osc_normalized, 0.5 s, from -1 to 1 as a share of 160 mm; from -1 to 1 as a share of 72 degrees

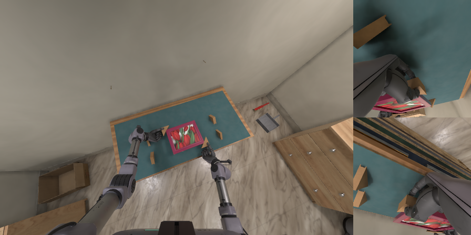R 375 -226 63, 97 23 -4, -9 20 -98, 10, tips 15 27 124, 22 60 125, 5 45 63, -12 43 56, -28 41 51. L 490 108 63, 49 -87 -3, 19 7 98, 10, tips 15 -27 124, 22 -60 125, 5 -44 63, -12 -43 56, -28 -40 51. Base. Head 0 67. Camera 218 0 957, 39 0 -92, 0 -100 0

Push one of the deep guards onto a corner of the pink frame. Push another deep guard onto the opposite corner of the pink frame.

[0.016, 0.039, 0.007, 0.000, 0.000, 0.000, 1.00, 0.000, 0.000, 0.000, 0.000, 0.000, 0.000, 0.000, 0.000, 0.000, 0.000, 0.000, 0.000, 0.000, 0.000, 0.000, -0.015, -0.039, 0.002, 0.000, 0.000, 0.000, 1.00, 0.000, 0.000, 0.000, 0.000, 0.000, 0.000, 0.000, 0.000, 0.000, 0.000, 0.000, 0.000, 0.000, 0.000, 0.000, 0.000, 0.000, 0.000, 0.000, 0.000]
